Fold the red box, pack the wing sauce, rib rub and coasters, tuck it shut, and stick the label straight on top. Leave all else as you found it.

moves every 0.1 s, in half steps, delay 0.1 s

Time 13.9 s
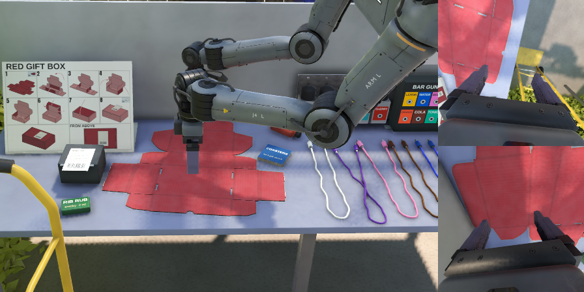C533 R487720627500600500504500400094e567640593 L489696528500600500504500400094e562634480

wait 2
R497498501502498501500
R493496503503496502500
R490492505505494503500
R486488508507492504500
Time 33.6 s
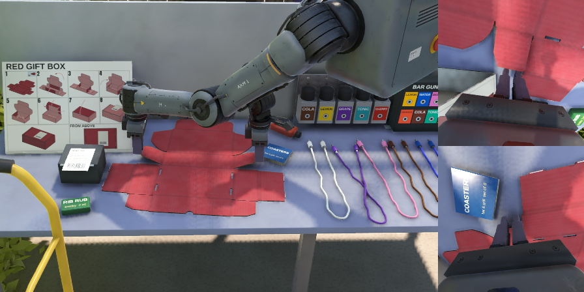C533 R537738595503600501494501400011e579633642 L442737602497600501495501400012e503663541

R443472500499500506500 L564480492
R442480502 L561484493
R437494503 L560496495
R437510503 L559510496
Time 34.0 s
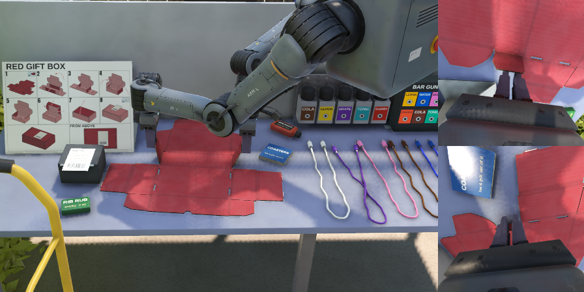C533 R524732596500600500494500400011e574630636 L456733601500600500494500400012e514671542

R448528501 L555528494
R457538502 L547542496
R467542501e491532445 L533544497
R476542501e498536450 L520542498
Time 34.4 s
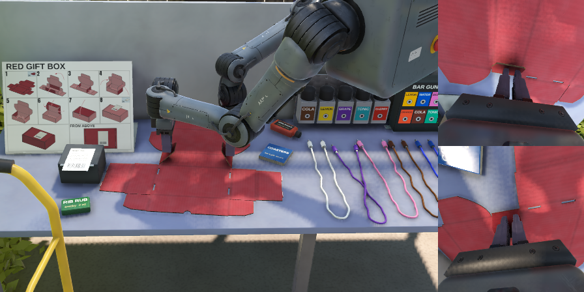C533 R513739597500600500494500400011e571635624 L467739600500600500494500400012e520676538

R487534502e500526465 L512532500
R494522501e501516479 L507522500
R497514501e504516486 L503514499
R500512500e506518490 L503512499
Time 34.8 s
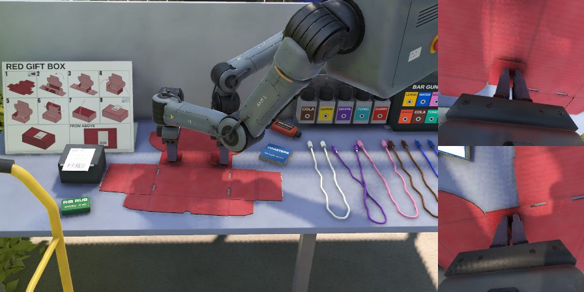C533 R511745597500600500494500400011e571639617 L469745600500600500494500400012e520676535

R507508500e507514504 L508512498
R515506498 L517512499
R530506497 L530512497
R542506497 L543512496
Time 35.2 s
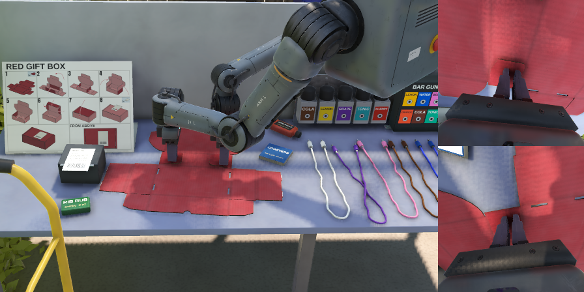C533 R512746597499600500494500400011e573641622 L470745600500600500494500400012e522677535

R544506497 L545512495
R543500498 L540506496
R542472497 L514478497
R544440497 L479444499
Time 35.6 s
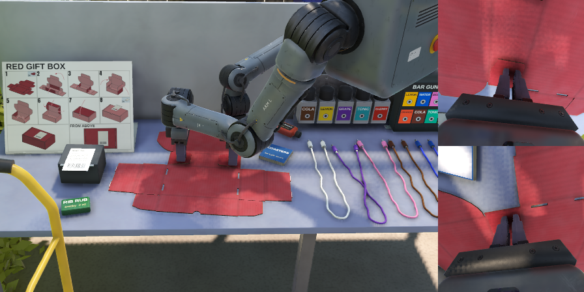C533 R521745596499600500494500400011e578642632 L478745600500600500493500400012e528680535

R553438498 L443436505e480478544
R565450498e524478557 L429450505
R556450497e507454546 L442450502
R537446497e492440532 L467446501
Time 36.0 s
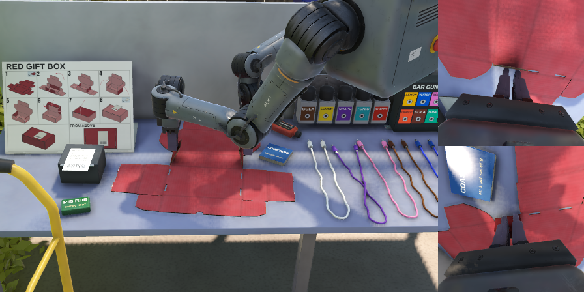C533 R533732595499600500494500400011e582635644 L466732600500600500494500400012e523675544

R519464500e492460516 L486464503
hold
R501500498
L499502497
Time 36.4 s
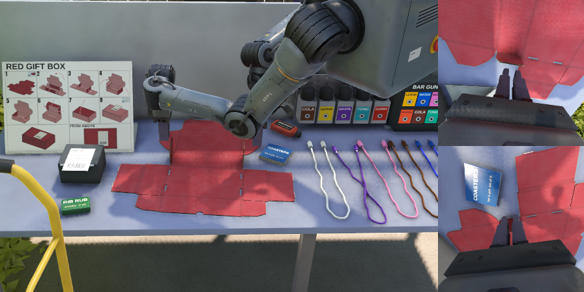C533 R536726595500600500494500400011e581630646 L463726601500600500494500400012e523673547

hold
hold
B499501501
B494507509
